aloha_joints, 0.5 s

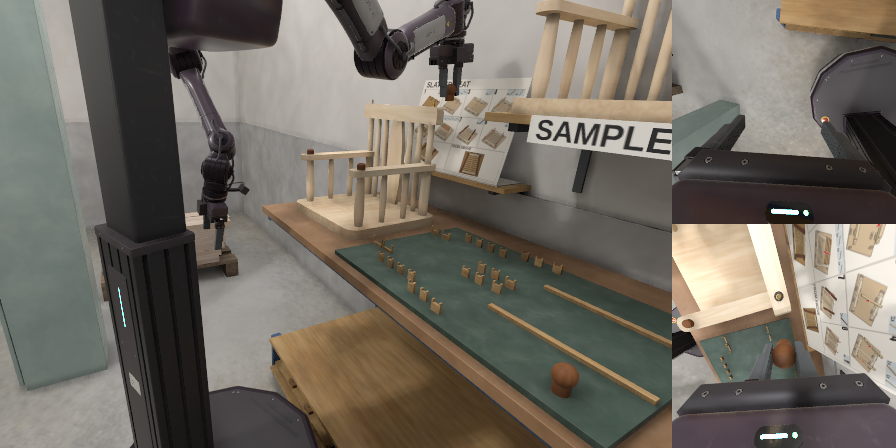R joints 50 -3 4 67 -18 -109 -45, 674 -204 1183, 14 -1 -99, 87 -48 13, 30. L joints 44 43 -124 93 -33 -44 119, 187 270 758, -1 23 -97, -29 -93 -22, 110. Torso joints 925. Base. Camera -383 -686 1162, 73 61 -32, 65 -76 3
[0.768, 0.746, -2.161, 1.624, -0.583, -0.776, 2.074, 1.00, 0.871, -0.055, 0.076, 1.169, -0.310, -1.909, -0.793, 0.27, 0.925, 0.000, 0.000, 0.000]

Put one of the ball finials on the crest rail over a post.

[0.767, 0.747, -2.161, 1.626, -0.583, -0.777, 2.074, 1.00, 1.171, -0.109, 0.043, 0.686, -0.310, -1.841, -0.889, 0.00, 0.925, 0.000, 0.000, 0.000]
